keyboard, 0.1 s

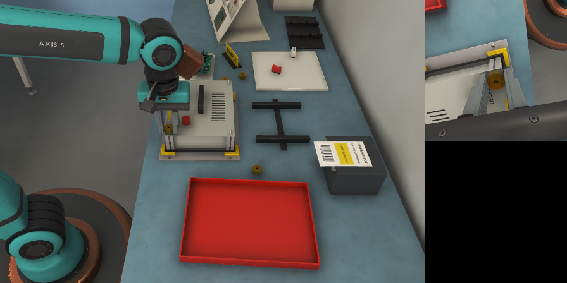R -107 595 647, 0 100 0, -100 0 2, 23. Camera 671, 0 70 71, 100 0 0

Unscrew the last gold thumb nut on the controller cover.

> w1 q12 x23
